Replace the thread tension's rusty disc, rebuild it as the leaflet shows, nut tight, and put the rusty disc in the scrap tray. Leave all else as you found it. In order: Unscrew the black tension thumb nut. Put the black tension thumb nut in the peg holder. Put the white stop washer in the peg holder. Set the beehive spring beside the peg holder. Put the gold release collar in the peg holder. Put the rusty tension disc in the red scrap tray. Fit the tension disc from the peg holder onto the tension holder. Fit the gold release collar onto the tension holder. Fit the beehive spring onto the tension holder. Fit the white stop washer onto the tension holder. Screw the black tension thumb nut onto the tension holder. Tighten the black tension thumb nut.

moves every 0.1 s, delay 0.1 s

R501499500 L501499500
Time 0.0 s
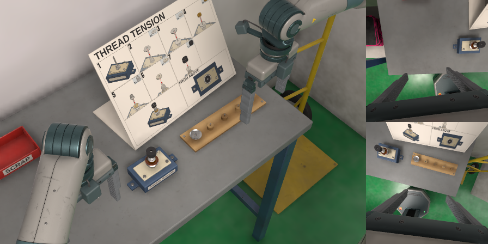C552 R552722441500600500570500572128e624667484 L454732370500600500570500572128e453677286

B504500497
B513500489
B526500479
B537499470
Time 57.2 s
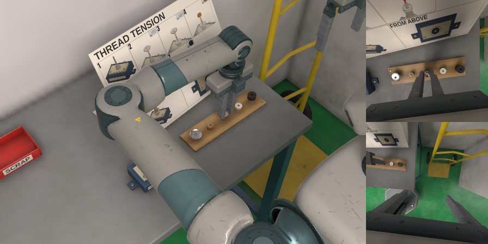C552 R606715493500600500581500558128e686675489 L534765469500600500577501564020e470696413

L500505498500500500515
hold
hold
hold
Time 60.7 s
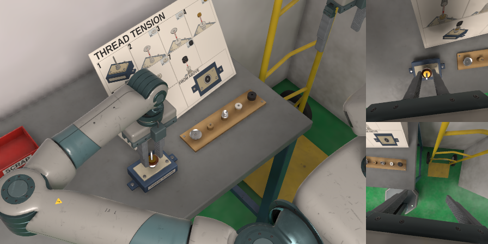C552 R606715493500600500581500559128e686675489 L483757424500600500577501564030e431692357

hold
L500498499
L500491499
L500484499
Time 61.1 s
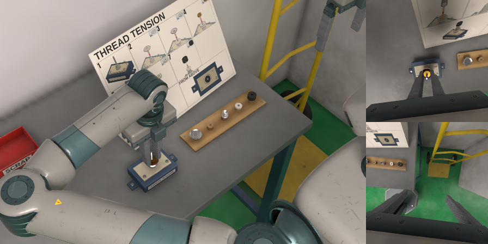C552 R606715493500600500581500558128e686675489 L483757424500600500577500564021e431692357

L500477499e501485502
L501474499
L502473500
L504475502
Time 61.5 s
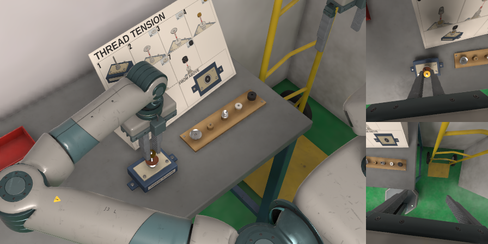C552 R606715493500600500581500559128e686675489 L483749424500600500577500564021e431688357

L513481510
L523490520
L535500530499500500500
L543508537
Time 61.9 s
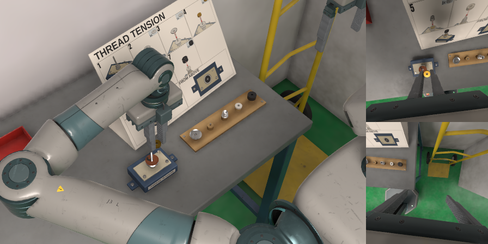C552 R606715493500600500581500558128e687675489 L488744428500600500577500564021e433684362

L547513541
L549515543e531506558
L549515543
L549515542
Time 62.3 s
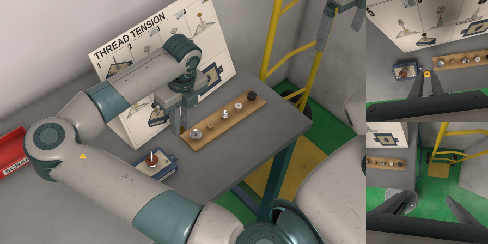C552 R606715493500600500581500559128e686675489 L506749445499600499577501564021e445686386

L547518540
L543521537
L532523528
L520523518
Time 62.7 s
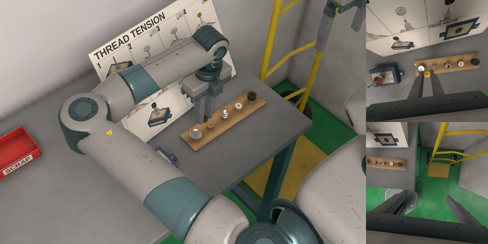C552 R607715493500600500581500558128e686675489 L521756458499600498577501564021e457690402

L509520508
L503515502
hold
hold
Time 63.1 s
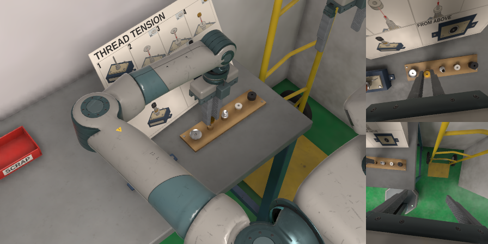C552 R606715493500600500581500559128e686675489 L523762460500600499577501564021e459694404

L500500499
hold
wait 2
L500501499
L500504499
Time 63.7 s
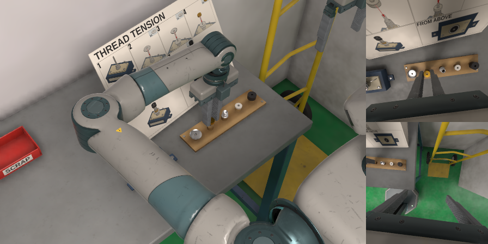C552 R606715493500600500581500558128e686675489 L523762460500600499577501564021e459694404

L500506499
L500506499
L500506498
L500506498
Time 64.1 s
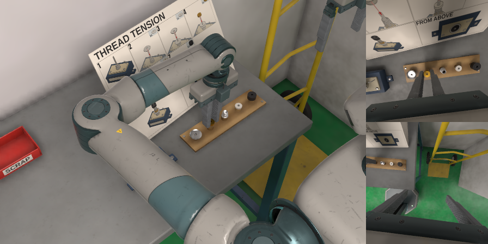C552 R606715493500600500581500558128e686675489 L523764460500600499577501564021e459695404

L500505498
L500504499501500500513
hold
L500501499
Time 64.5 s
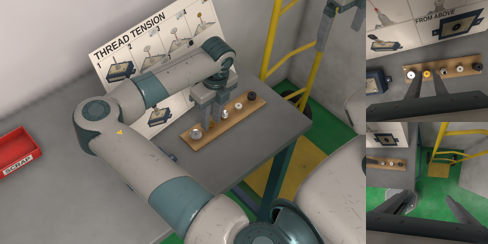C552 R606715493500600500581500559128e686675489 L523766460500600500577500564035e459697404

hold
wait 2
L499490499
L498481497e498487499
L492473492500500499500e492481493
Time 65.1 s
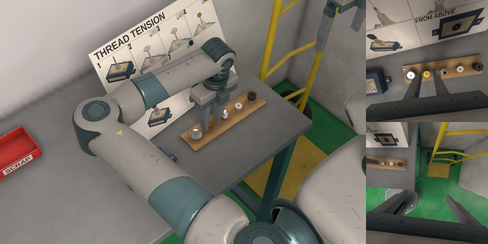C552 R606715493500600500581500559128e686675489 L523766460500600500577500564034e459697404

L485471484e483481484
L472471474501500498500
L462473464502500497512
L454475458503500497500
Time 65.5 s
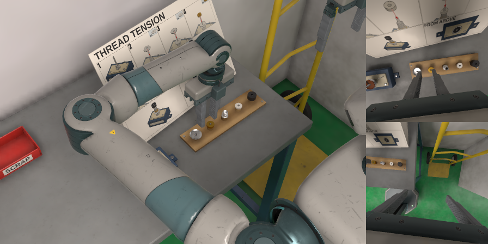C552 R607715493500600500581500559128e686675489 L519757456501600501577499564034e454690399

L452477455503500496500
L451477454502500497500
L451478454502500497500
L452480455502500497500
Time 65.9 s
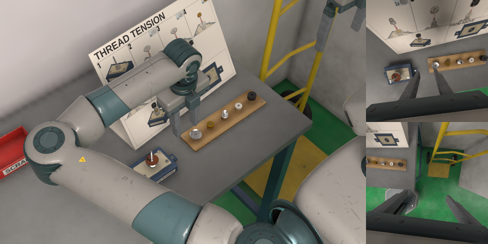C552 R606715493500600500581500559128e687675489 L501748440505600505577493563046e437687373

L454484457502500497500
L462493464501500497500e482500443
L472504473
L484519484500500499500
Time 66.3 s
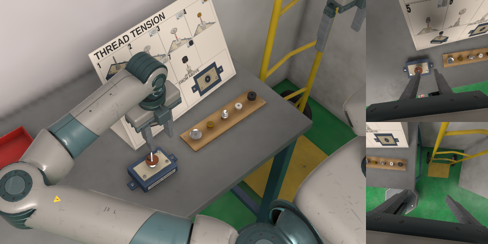C552 R606715493500600500581500558128e687675489 L487743428508599508577489563046e431687355

L493529493
L498533497
L499529499
L500523499
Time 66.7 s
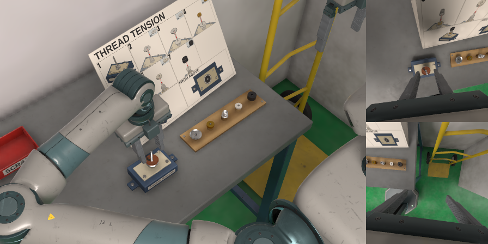C552 R606715493500600500581500558128e687675489 L483751424509599508577488563046e429692349

L500516499
hold
hold
L500500499
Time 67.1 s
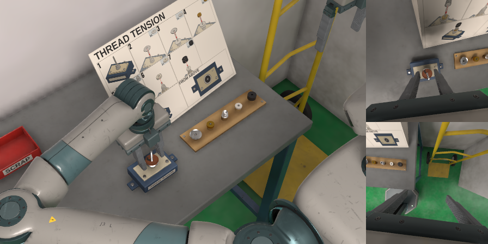C552 R606715493500600500581500559128e687675489 L483758424509599507577488563046e430695348

hold
hold
L500500499500500500460
L500500499500500500460
L500500499500500500460
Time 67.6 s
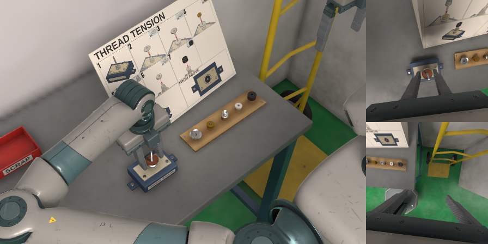C552 R606715493500600500581500559128e687675489 L483758424509599507577488563034e430696348

L500499499500500500490
L500495499500500500490
L500488499500500500490
L500480499
L501473499
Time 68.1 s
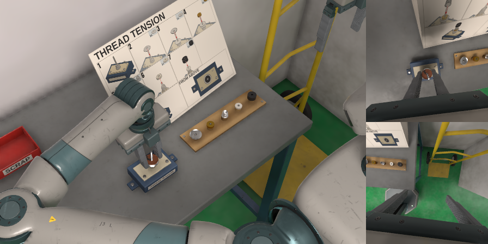C552 R606715493500600500581500558128e687675489 L483757424510599507577488563034e430695348

L500471499
L499472499
L490476500
L477482501499500501500e498489492
